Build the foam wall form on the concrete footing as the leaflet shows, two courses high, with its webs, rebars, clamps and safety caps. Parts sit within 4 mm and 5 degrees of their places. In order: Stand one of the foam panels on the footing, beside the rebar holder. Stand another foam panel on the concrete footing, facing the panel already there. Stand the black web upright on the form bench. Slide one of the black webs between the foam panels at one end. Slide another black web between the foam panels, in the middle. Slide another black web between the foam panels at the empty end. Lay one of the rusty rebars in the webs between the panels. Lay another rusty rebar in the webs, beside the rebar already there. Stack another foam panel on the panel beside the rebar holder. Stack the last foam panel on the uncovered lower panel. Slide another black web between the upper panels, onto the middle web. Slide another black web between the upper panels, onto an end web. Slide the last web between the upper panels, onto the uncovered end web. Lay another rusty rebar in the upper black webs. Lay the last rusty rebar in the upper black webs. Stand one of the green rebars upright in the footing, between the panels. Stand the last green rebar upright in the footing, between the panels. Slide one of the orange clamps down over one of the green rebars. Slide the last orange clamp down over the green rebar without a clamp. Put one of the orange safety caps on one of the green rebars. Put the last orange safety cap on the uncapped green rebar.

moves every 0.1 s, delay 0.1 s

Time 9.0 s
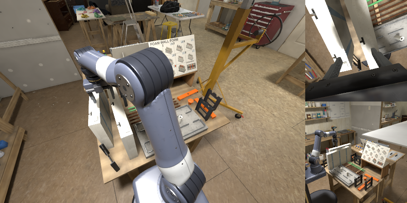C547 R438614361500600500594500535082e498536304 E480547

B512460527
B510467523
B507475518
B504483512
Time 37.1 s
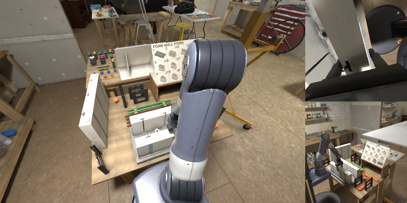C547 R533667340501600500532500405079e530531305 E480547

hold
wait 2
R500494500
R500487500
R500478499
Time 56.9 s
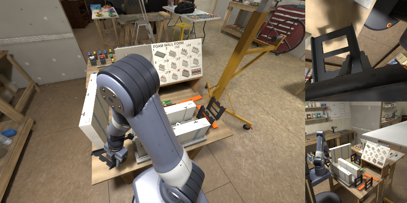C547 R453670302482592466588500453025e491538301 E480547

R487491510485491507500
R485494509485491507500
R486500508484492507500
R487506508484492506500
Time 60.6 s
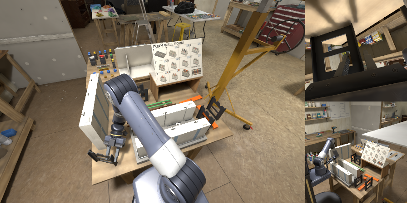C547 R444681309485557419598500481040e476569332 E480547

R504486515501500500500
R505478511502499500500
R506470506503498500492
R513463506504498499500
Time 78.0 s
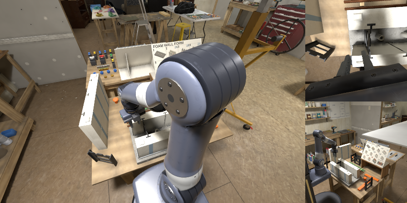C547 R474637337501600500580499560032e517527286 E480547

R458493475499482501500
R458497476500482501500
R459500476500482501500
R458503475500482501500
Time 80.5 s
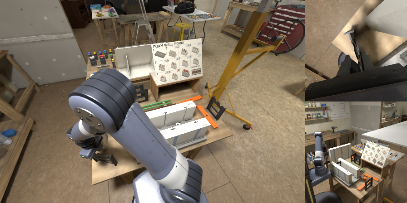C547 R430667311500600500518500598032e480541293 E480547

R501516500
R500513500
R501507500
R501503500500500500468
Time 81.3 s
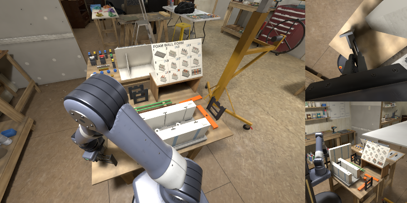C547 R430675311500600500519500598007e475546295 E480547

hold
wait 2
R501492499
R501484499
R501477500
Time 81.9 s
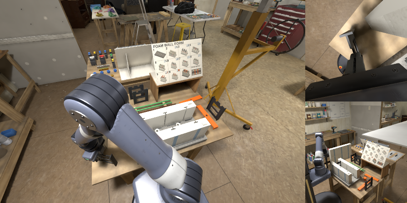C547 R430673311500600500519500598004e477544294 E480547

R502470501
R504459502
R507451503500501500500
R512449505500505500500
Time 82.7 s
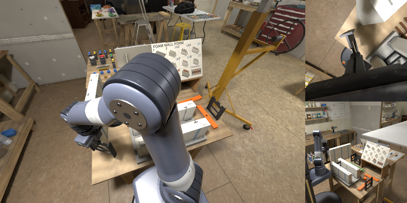C547 R439636316499600500531501595004e506529285 E480547

R538467518500513500500
R542473520500514499500
R545479521500515499500
R548484523500515499500
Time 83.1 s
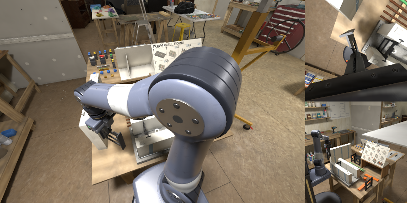C547 R453623323499600500548501588004e517527281 E480547

R549488524500515499500
R548493524501516500500
R549496524501516499500
R550497524500515499500
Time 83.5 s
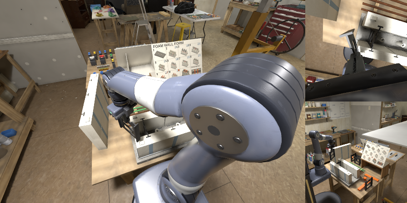C547 R477618334499600500569501572004e528526274 E480547

R550499524500515499500
R550500524501515499500
R549500524501514499500
R549501525500514499500
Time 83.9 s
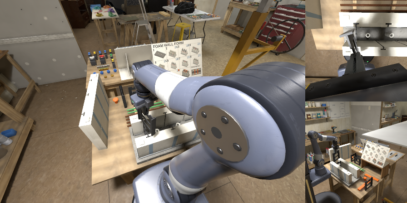C547 R498617345499600500584501555004e528526273 E480547

R549503525500513499500
R548505523500512499500
R543507521501510499500
R533511517501507499500
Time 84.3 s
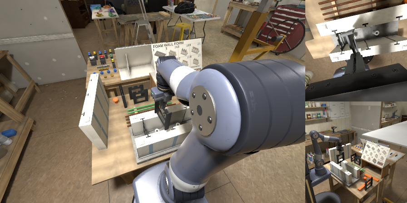C547 R519618355499600500593501538004e527526279 E480547

R522514511500505499500
R512514506
R504511502500501500500
R501506500
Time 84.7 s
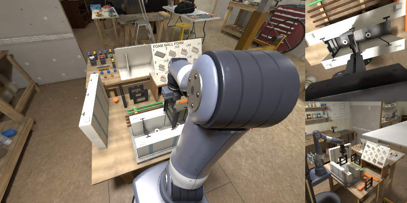C547 R527624359500600500595500532004e528526284 E480547

R500502500
hold
hold
hold
hold
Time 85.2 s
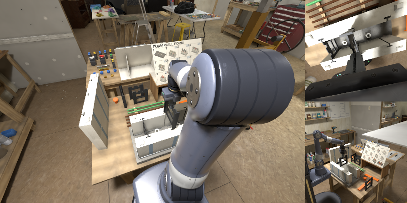C547 R526625359500600500595500532004e528526284 E480547

hold
hold
R500500500
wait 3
R500500500
R500501500
R500503501
R500504502500499500500
R500504501
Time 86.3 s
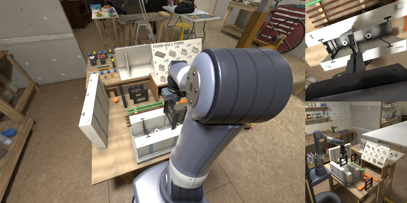C547 R526626360500600500595500532004e528526286 E480547

R500504500
R500504500
R500504500
R500504500
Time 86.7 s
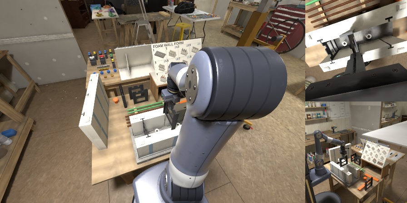C547 R526628360500600500595500533004e527527287 E480547

R501505500
R501505499
R500504499
R500503500
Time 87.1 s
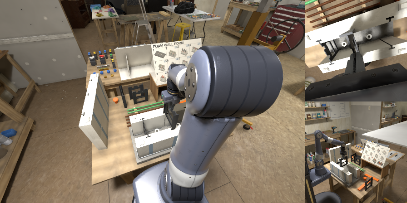C547 R526630360500600500595500533004e527527288 E480547

R500502500
hold
hold
hold
R501502500
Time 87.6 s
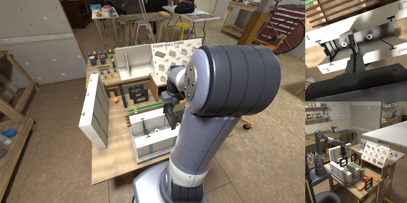C547 R526631360500600500595500533004e527527288 E480547

R501506500
R500512500
R500517500
R500523500
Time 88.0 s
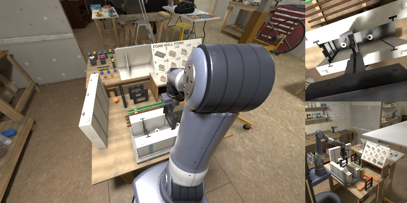C547 R526636360500600500595500533004e527527291 E480547

R500529500
R500535500
R500538500
R501536500
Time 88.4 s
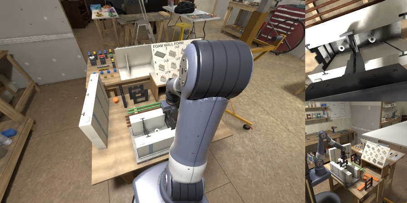C547 R526651360500600500595500533004e527530303 E480547

R501531500
R500525500
R500519500
R500512500
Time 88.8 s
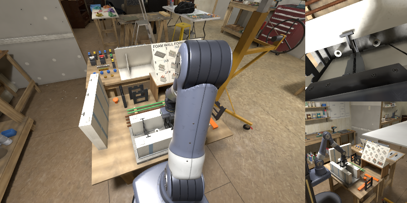C547 R526662360500600500595500533004e527533311 E480547

R500507500
R500503500
R500501500500500501525
hold
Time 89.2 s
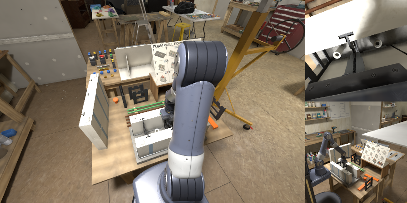C547 R526665360499600500595501533005e527535314 E480547

hold
hold
hold
hold
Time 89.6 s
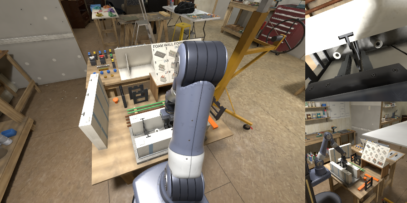C547 R526665360499600500595501533029e527535314 E480547

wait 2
R500493499
R500485499
R501477500
R500470501500502500503
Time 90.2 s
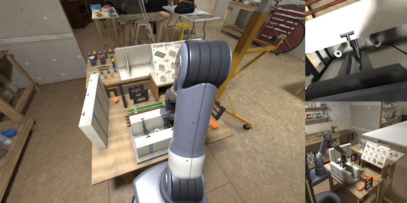C547 R526659360499600500595501533029e528533309 E480547

R497461503500509500500
R494455507500514500500
R489458514500516500500
R484465520499517500500
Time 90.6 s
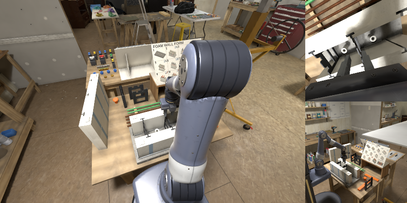C547 R523641363499600501599501515032e527529298 E480547

R480475526499518500500
R477485530500519500500
R476493531500518500500
R475498531500518500500
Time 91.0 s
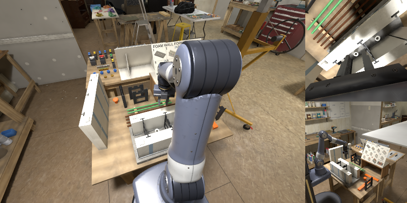C547 R514634376500600500599500487032e524531304 E480547

R476502530500518500500
R477505530501519501500
R477507529501519501500
R477509528500518500500
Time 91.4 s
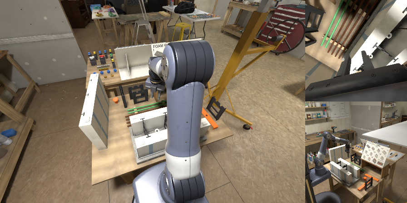C547 R503636389500600500591500459032e519536316 E480547

R478510528500518500500
R478510529501518500500
R477511528501518500500
R477511529501519501500
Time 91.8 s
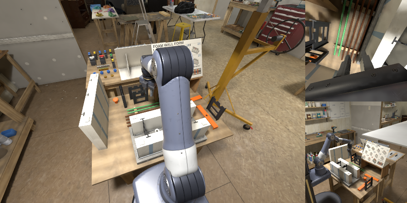C547 R494640400500600500579500438032e514543325 E480547

R476512531500519501500
R476512531500518500500
R474513533501518500500
R473512533501517500500
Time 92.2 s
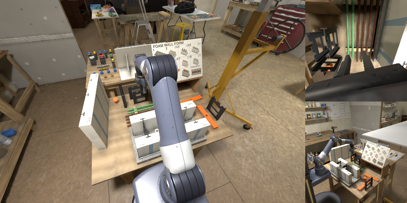C547 R483645414500600499558499419032e508554337 E480547

R476511530500515500500
R479510526501512501500
R486507519501508501500
R492504511501504500500
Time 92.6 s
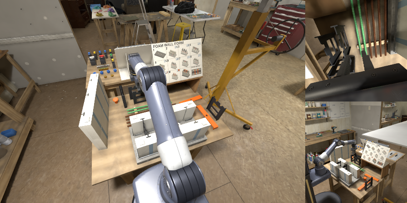C547 R472651427500600500539500408032e501574349 E480547

R496501505501502500500
hold
hold
hold
hold
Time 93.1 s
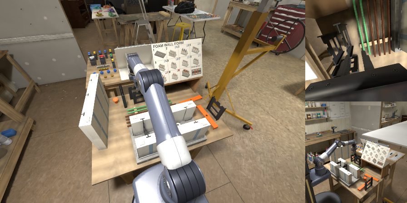C547 R471651429500600500537500407032e500576350 E480547

hold
R502499499
hold
R501498499
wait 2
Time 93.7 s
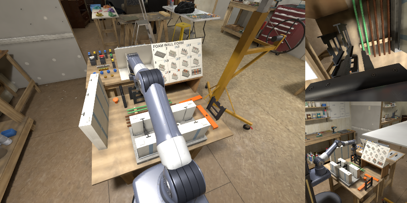C547 R471651428500600500537500407032e500575350 E480547

B501500499
B509499495
B520498490
B527497487
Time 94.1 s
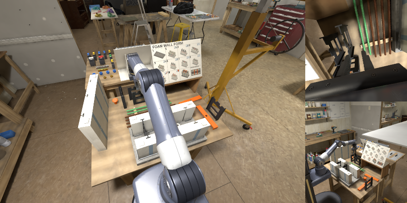C547 R471651429500600501537501407032e500575351 E480547

B521497490
R501499499
hold
hold
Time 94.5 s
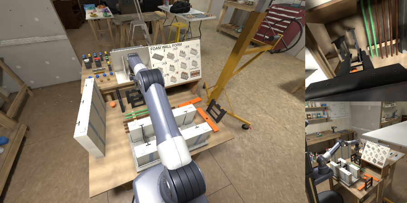C547 R471651428500600500537500407032e500575350 E480547

hold
hold
hold
hold
R501502500
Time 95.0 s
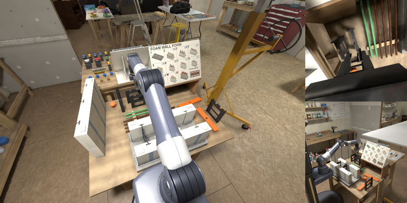C547 R471651428500600500537500407032e500575350 E480547

R500507500
R500512500
R500515501
R500513501
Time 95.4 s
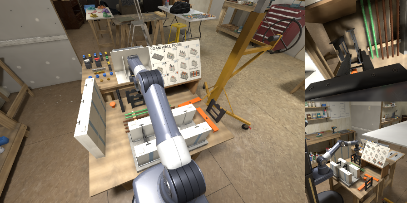C547 R471656429500600500537500407032e499578351 E480547

R500509500
hold
R501500499
hold
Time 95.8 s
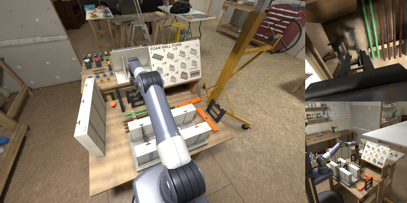C547 R471659429500600500537500407032e499579352 E480547

hold
R500501499
R500503499
R501507499499500500500
R501511500
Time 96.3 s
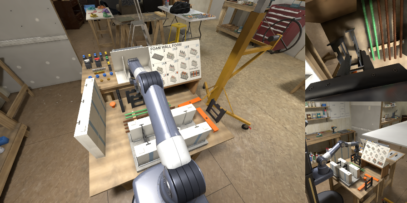C547 R471660429500600500537500407032e499580352 E480547

R501515500
R501518499500500501500
R501519499
R501519499
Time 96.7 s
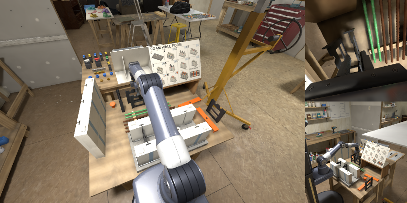C547 R471668429500600499537500407032e499583354 E480547

R501517500
R501513500
R500507499
R500503499500500500468
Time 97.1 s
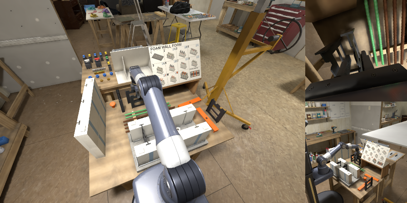C547 R471674429500600499537500407032e499586355 E480547

R501501499
R501501499
hold
hold
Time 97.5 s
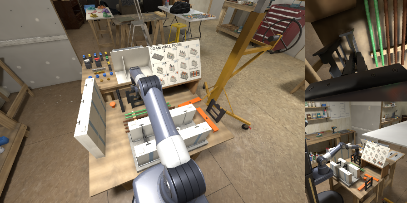C547 R471675429500600499537499407004e499587355 E480547

hold
R501492500
R501483500
R501474499500498500500
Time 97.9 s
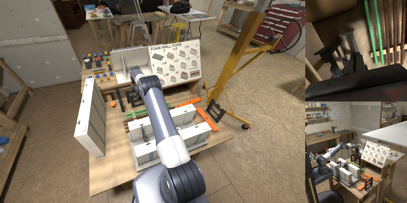C547 R471672429500600499537500407004e499585354 E480547

R500468499500495500500
R500458499500492500500
R501449499500489500500
R501445499500487500500
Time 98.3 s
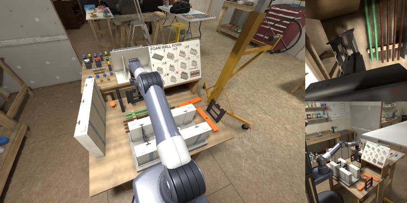C547 R471654429500600499548500412004e500578351 E480547

R502446498500486500500
R508450494500486500500
R515454489500486500500
R524461482500485500500
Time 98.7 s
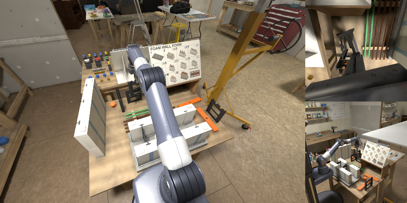C547 R474632427500600500566500424004e502569347 E480547

R532465476500484500500
R537471471500483500500
R541477469499482500500
R542483468499482499500
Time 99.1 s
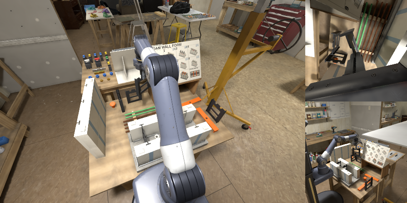C547 R489620416499600500583500444004e512550334 E480547

R543487468500482499500
R543490467500482500500
R544491467499482500500
R545493467499482499500
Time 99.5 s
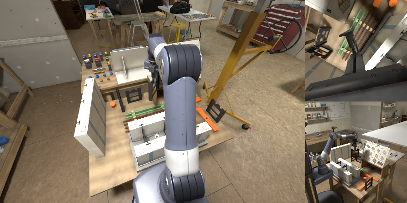C547 R509615402500600500595500469004e521538320 E480547

R544495467500482499500
R544496467500482500500
R545496467500482500500
R545498466499483499500
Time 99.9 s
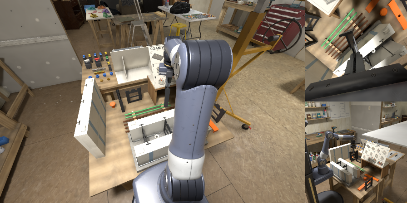C547 R526614389500600500600500493004e526533309 E480547

R544499466499484499500
R543501467500485500500
R543504468500486500500
R542508470499487499500
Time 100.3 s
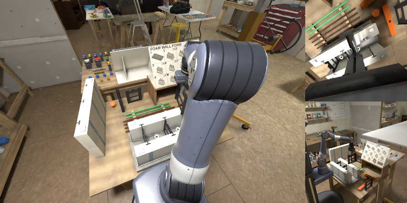C547 R548614373499600500598500520004e532528295 E480547

R537512473499488499500
R528516479500491499500
R518519487500494499500
R508517494500496500500
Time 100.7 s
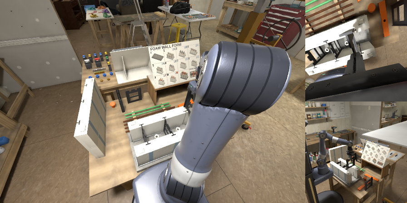C547 R560621364500600500594500534004e534528292 E480547

R503513498500498500500
R500506500
hold
hold
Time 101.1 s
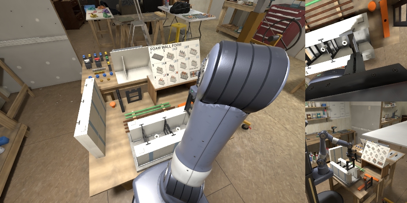C547 R561625364500600500593500536004e534528293 E480547

hold
hold
hold
R500500500
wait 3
R500500500
R500501500
R500503499
R501504499499500501500
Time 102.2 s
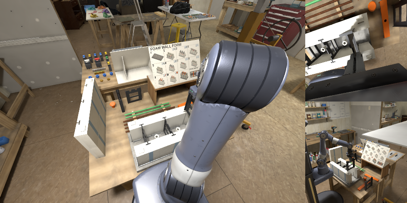C547 R561626364500600500593500535004e535528293 E480547

R501505499
R500505499
R500505499
R500504500
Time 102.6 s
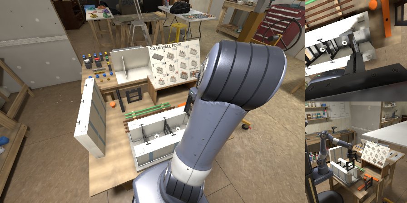C547 R561628363500600499593501535004e535528295 E480547

R500505500
R500505500
R500504500
R500503500
